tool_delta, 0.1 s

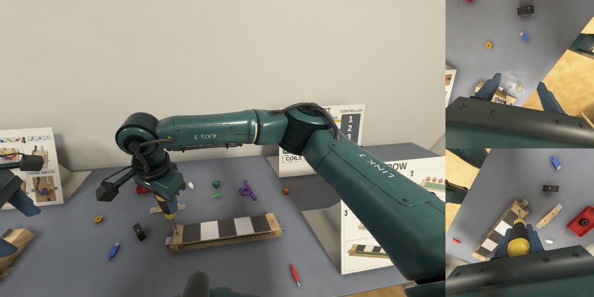R -140 333 232, 1 100 3, -88 -1 48, 29. L -416 307 158, -1 100 0, 42 0 -91, 76. Base. Head -8 34. Camera 519, 0 56 83, 100 0 0

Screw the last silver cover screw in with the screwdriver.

R500500503501500558471 L500500500 B500500500 E500500
